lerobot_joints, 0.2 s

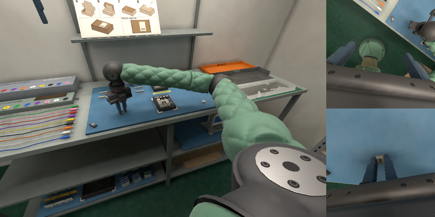R joints 73 54 -69 116 84 -101 59, 691 -252 29, 0 0 -100, 1 -100 0, 17. L joints 125 25 -88 98 -57 101 -104, 641 -27 436, 0 0 -100, 0 -100 0, 110. Torso joints 488. Base. Camera 129 -58 462, 62 -51 -60, -64 -77 0
{"right_j1.pos": 73.4, "right_j2.pos": 53.7, "right_j3.pos": -68.9, "right_j4.pos": 116.5, "right_j5.pos": 83.9, "right_j6.pos": -101.1, "right_j7.pos": 59.5, "right_grip.pos": 15, "left_j1.pos": 124.9, "left_j2.pos": 25.3, "left_j3.pos": -87.9, "left_j4.pos": 97.5, "left_j5.pos": -56.5, "left_j6.pos": 101.4, "left_j7.pos": -103.6, "left_grip.pos": 100, "t1.pos": 488.5, "forward.pos": 0.0, "left.pos": 0.0, "turn_left.pos": 0.0}

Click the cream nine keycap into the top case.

{"right_j1.pos": 74.1, "right_j2.pos": 54.4, "right_j3.pos": -68.2, "right_j4.pos": 116.6, "right_j5.pos": 85.0, "right_j6.pos": -101.9, "right_j7.pos": 59.6, "right_grip.pos": 11, "left_j1.pos": 124.9, "left_j2.pos": 25.3, "left_j3.pos": -87.9, "left_j4.pos": 97.6, "left_j5.pos": -56.5, "left_j6.pos": 101.4, "left_j7.pos": -103.6, "left_grip.pos": 100, "t1.pos": 488.5, "forward.pos": 0.0, "left.pos": 0.0, "turn_left.pos": 0.0}
